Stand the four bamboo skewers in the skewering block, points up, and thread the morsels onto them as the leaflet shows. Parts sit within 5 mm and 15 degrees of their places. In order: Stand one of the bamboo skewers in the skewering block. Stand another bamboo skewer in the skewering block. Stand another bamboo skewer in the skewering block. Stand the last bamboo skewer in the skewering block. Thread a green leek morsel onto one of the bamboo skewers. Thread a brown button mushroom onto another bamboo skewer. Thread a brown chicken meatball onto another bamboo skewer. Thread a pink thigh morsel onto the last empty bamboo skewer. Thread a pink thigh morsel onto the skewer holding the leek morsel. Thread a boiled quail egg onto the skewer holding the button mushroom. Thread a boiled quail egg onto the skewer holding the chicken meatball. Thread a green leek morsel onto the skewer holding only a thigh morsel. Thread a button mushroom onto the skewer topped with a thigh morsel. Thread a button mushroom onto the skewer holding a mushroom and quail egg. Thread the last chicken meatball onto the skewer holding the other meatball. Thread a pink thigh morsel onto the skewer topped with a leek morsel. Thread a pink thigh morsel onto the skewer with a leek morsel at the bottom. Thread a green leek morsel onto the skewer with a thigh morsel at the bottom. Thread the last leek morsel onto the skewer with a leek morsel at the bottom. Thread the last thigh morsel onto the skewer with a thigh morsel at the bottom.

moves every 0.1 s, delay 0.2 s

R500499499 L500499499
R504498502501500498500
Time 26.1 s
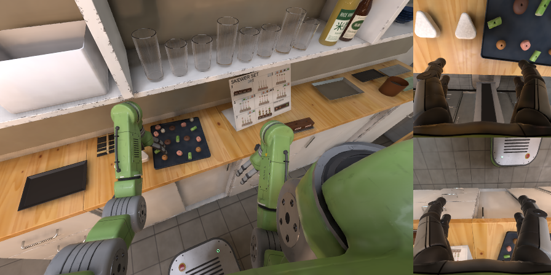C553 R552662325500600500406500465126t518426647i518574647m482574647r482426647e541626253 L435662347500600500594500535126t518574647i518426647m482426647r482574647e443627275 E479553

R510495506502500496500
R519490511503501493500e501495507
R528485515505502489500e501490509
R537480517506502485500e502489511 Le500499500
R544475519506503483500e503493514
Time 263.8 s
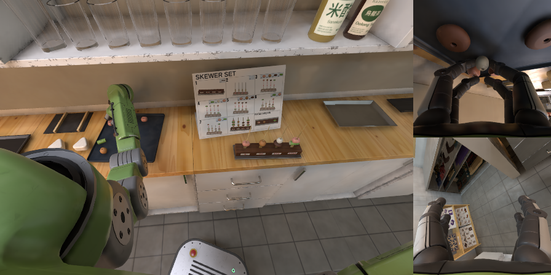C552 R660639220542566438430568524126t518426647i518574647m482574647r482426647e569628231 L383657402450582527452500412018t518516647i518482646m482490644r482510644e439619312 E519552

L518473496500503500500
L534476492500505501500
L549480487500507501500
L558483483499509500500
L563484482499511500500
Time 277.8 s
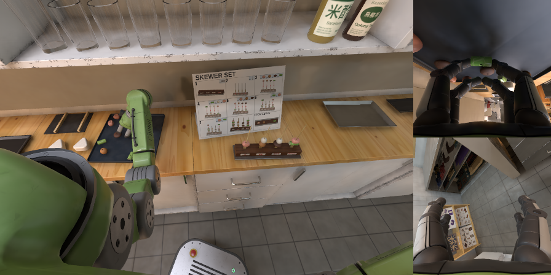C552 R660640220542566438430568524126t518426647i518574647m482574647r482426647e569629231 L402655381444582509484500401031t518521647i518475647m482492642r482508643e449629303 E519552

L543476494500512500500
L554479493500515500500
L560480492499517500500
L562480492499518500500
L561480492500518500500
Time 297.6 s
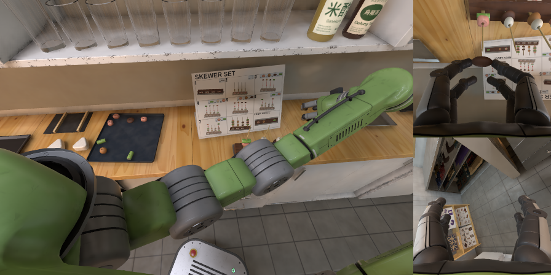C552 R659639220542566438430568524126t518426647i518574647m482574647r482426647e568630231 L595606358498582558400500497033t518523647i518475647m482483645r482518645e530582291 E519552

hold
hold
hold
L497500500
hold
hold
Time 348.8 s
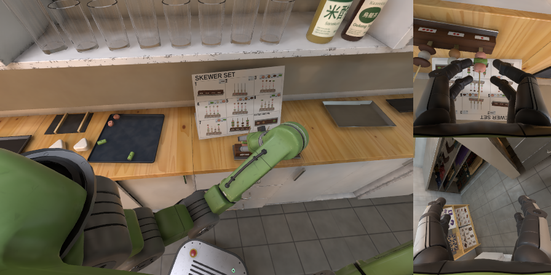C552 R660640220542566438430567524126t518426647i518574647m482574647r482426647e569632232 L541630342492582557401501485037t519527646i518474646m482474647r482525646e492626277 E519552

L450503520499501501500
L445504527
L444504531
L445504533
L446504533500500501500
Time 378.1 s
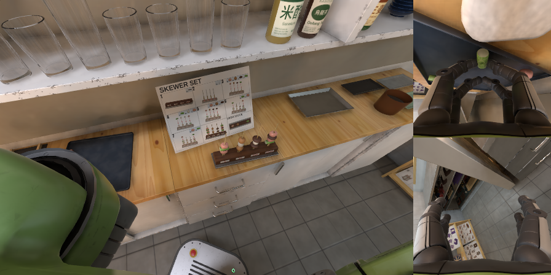C552 R660639220542566438430568524126t518426647i518574647m482574647r482426647e570633232 L356658326545582536438500578013t518514646i518485646m482494644r482506644e400607277 E519552

L519488505t500493497i500510496m500502499r500498499
L526494506t500494498i500509497m500500499r500500499
L525502506t500493497i500510496m500502499r500498499
L519506505t500494498i500508497
L511508503t500498499i500503499m500501500r500499500
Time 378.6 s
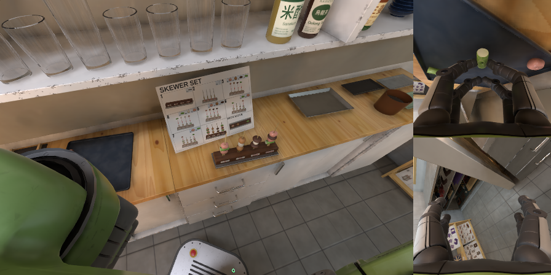C552 R660639220543566438430568524126t518426647i518574647m482574647r482426647e571633232 L364654328544582536437500578013t518514647i518485646m482493643r482507643e407609277 E519552

L504507501t500501500i500499500m500499500r500501500
L501504499t500501500i500499500
Lt500502500i500498500m500498500r500502500
Lt500502500i500498500m500497500r500503500
L500500499t500506500i500494500m500492501r500508501
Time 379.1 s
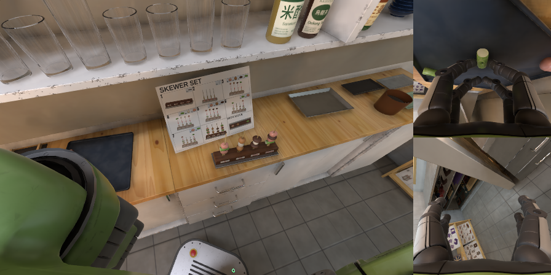C552 R660639220542566438430568524126t518426647i518574647m482574647r482426647e571633232 L368657329545582536438500578017t518516647i518483646m482492644r482508644e411613277 E519552

Lt500506500i500492500m500489502r500511502
Lt500506500i500491500m500490502r500510502
Li500493500m500493502r500507502
Lt500503500i500495500m500496501r500504501
L501495499500499500500i500497501
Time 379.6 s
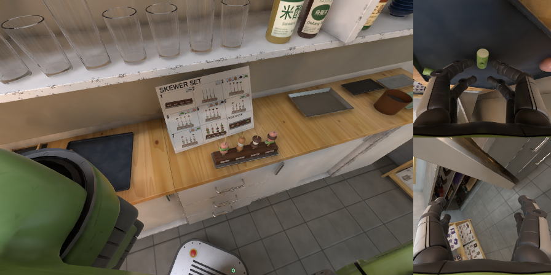C552 R660639220542566438430568524126t518426647i518574647m482574647r482426647e570633232 L368658329545582536438500578031t518523647i518476646m482481645r482519645e410613277 E519552

L501486499t501500500m500498501r500502501
L500481500500496501500t500505500i500497500m500492500r500508500
L498482501499492502500t500507500i500496500m500489500r500511500
L497487501499487502500t500507500m500491500r500509500
L497492501499481503500
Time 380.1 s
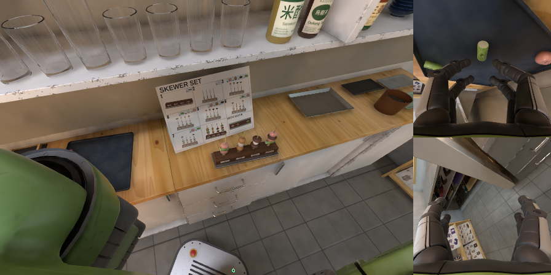C552 R660639220542566438430568524126t518426647i518574647m482574647r482426647e571633232 L368652329542582538434499575039t519527647i518471647m482475647r482525647e411611276 E519552

L497493501498476503500
L498492500497473502500
L499491499497472501500
L500491498497471500500
L500492498498470500500
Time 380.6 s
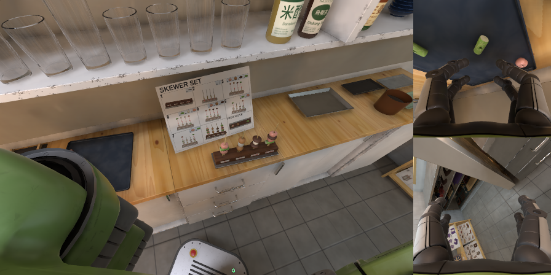C552 R660639220542566438430568524126t518426647i518574647m482574647r482426647e571633232 L366648330521586547410498544047t519532647i518469647m482468647r482532647e418620273 E519552

L500493498499470501500
L500494498500471501500
L499494498501471500500
L499496498503471500500
L499498498504471501500
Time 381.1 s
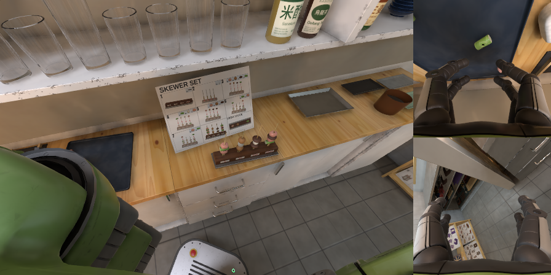C552 R660639220542566438430568524126t518426647i518574647m482574647r482426647e570633232 L364644330494587549400498492048t519532647i518469647m482468647r482532647e427628271 E519552

L499500498505472501500
L498501498505475501500
L499504498504481501500
L499507498503486500500
L500508499502492500500
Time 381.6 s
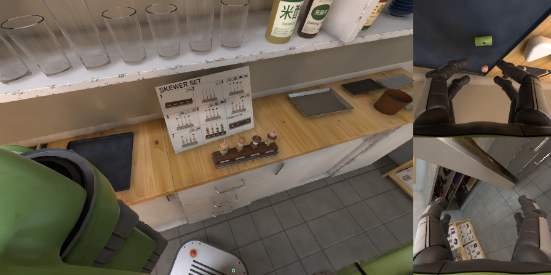C552 R660640220542566438430568524126t518426647i518574647m482574647r482426647e570633232 L363644329469583546416499446048t519532647i518468647m482468647r482532647e437634268 E519552

L500507499501496500500
L500505499
L500503499
hold
hold
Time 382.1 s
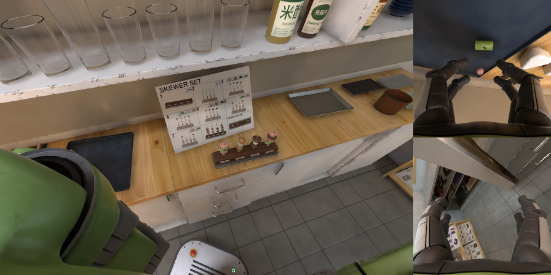C552 R660639220542566438430568524126t518426647i518574647m482574647r482426647e570633232 L363647329464582545422500437048t519532647i518468647m482468647r482532647e441637267 E519552

hold
hold
hold
L499500500
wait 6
L499502499500497500500
L499505498500494500500
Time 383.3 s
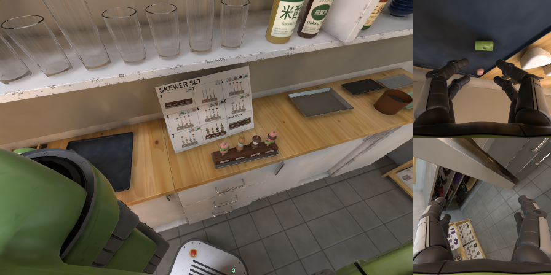C552 R660639220542566438430568524126t518426647i518574647m482574647r482426647e570633232 L363647329464582545422500437048t519532647i518468647m482468647r482532647e441637267 E519552

L499509498500491501500
L498511499500488501500
L498511499500488500500
L499510499500490500500
L500512499500493500500
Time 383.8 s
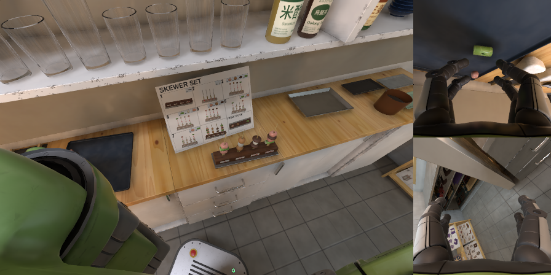C552 R660639220542566438430568524126t518426647i518574647m482574647r482426647e570633232 L362652328457582539432500426048t519532647i518468647m482468647r482532647e443638266 E519552

L500512499t500497500i500503500m500503500r500497500
L499510499500499500500t500492500i500508500m500508500r500492500
L499507499t500488500i500512500m500512500r500488500
L499503499t500488500i500512500m500512500r500488500
L500502499t500498499i500504499m500503499r500497499
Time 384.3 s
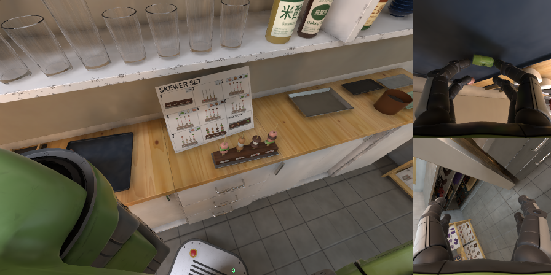C552 R660639220542566438430568524126t518426647i518574647m482574647r482426647e570633232 L361657328455582535439500421038t519527647i518473647m482473647r482527647e446639266 E519552

Lt500496498i500509497m500504498r500496498
L500502500500500500500t500493496i500514494m500507496r500493496
Li500514496m500508497r500492497
Lt500489497i500515496m500508498r500492498
L500501499
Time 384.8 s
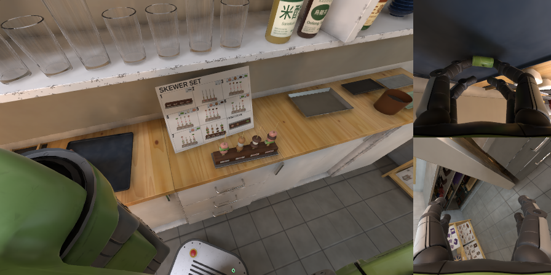C552 R660640220542566438430568524126t518426647i518574647m482574647r482426647e570633232 L361658328454582535439500421032t519524646i518476646m482484644r482516644e446639265 E519552

hold
L500499499m500501500r500499500
L501489500
L505477503t500491498i500513497m500498501r500502501
L517472511499501500500t500495499i500509498m500494502r500506502
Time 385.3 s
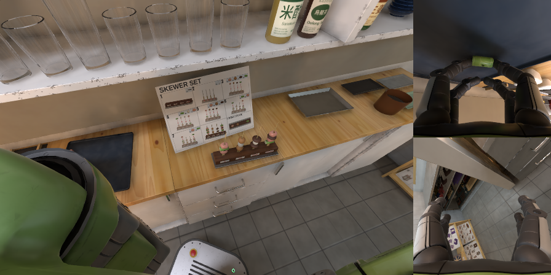C552 R660640220542566438430568524126t518426647i518574647m482574647r482426647e570633232 L362657328454582535439500421032t519523646i518476646m482490643r482510643e446639265 E519552

L532474519t500496499i500508498m500493502r500507502
L546478525499502500500t500495498
L555480528499502499500t500493498i500510497m500499500r500501500
L559482529499502499500t500492498i500511497m500502499r500498499
L559482528500502499500t500491498i500513497m500504499r500496499
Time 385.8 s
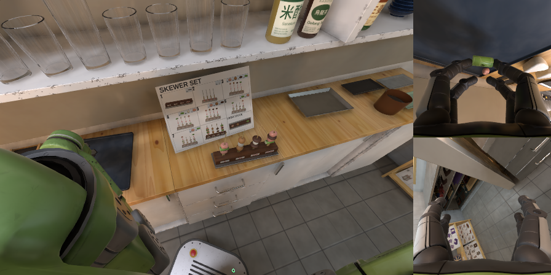C552 R660639220542566438430568524126t518426647i518574647m482574647r482426647e570633232 L377645337455582535437498422033t519524647i518476647m482483645r482517645e447637268 E519552

L560483527501503500500i500514496m500505498r500495498
L560484527501504500500t500490497i500515496m500505499r500495499
L562485524501504500500m500503499r500497499
L563485520502504500500
L564486514502505500500
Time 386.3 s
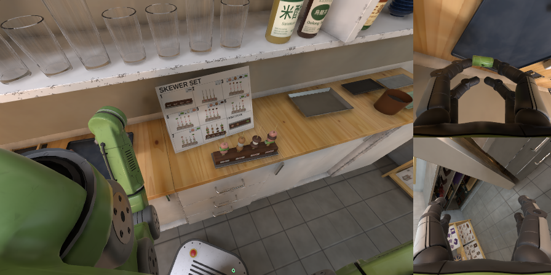C552 R660640220542566438430568524126t518426647i518574647m482574647r482426647e570633232 L408635351456582537434498425032t519524647i518476647m482489643r482511643e452634271 E519552

L565486509502507500500
L566485505502508501500
L566485502502508501500
L566484501502509500500
L565484502501510499500
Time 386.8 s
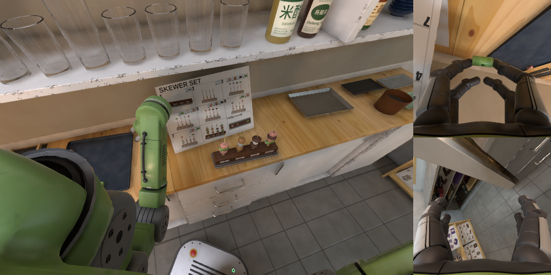C552 R660640220542566438430568524126t518426647i518574647m482574647r482426647e570633232 L442628357458579544427499432032t519524647i518476647m482490643r482510643e459631274 E519552

L565483503500510499500
L565482504500511499500
L565481505499511498500
L565481506499511498500
L564481506499511499500
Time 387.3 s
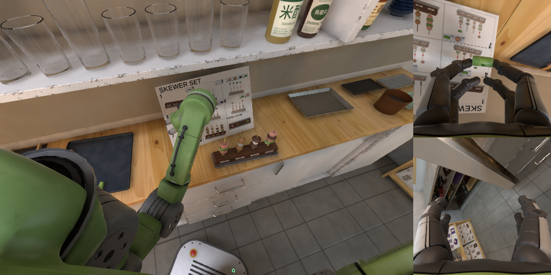C552 R660640220542566438430568524126t518426647i518574647m482574647r482426647e570633232 L477619359466579552416500446032t519524647i518476647m482490643r482510643e469624278 E519552

L564481505499511499500
L565481504499510499500
L565483502500509499500
L565485498500509499500
L566486495499509499500
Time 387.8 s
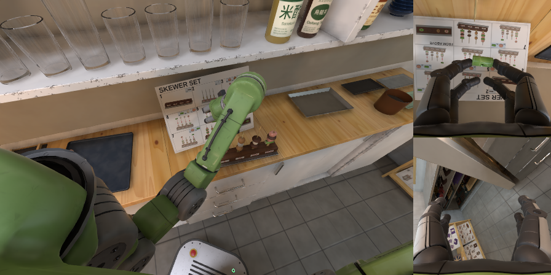C552 R660640220542566438430568524126t518426647i518574647m482574647r482426647e570633232 L511609362476580555408500461032t519524647i518476647m482490643r482510643e484612286 E519552

L566487492499508499500
L565489489499507499500
L565490487499506499500
L564490486500506499500
L560490485500506499500
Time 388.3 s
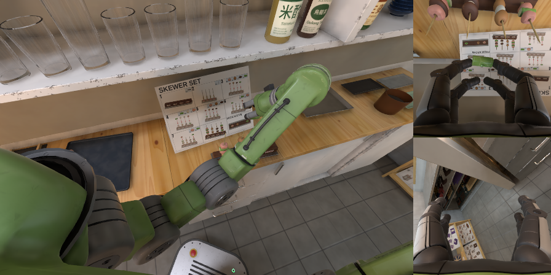C552 R660640220542566438430568524126t518426647i518574647m482574647r482426647e569633232 L546603358483581556404499472032t519524647i518476647m482490643r482510643e504601289 E519552

L553491485500505499500
L542492488500504499500
L531494490500503499500
L519496493500503498500
L511498496
